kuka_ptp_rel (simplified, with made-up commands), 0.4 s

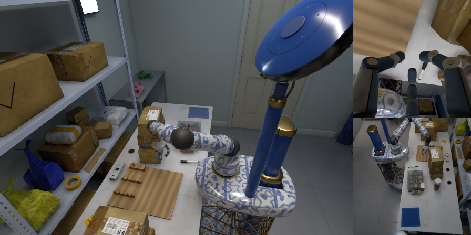R joints -49 56 -74 113 53 65 55, 456 -45 150, -11 -8 -99, -22 -97 10, 30, tips 0 -23 147, 20 11 146, -20 12 146. Torso joints 539. Base. Camera 148 797 1041, 19 -81 -56, -98 -21 -3

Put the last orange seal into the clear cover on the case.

PTP_REL {A1 7.94, A2 6.79, A3 3.63, A4 -19.79, A5 3.72, A6 7.23, A7 14.93}
GRIP(30.7)
SET_torso({t1 1.2})
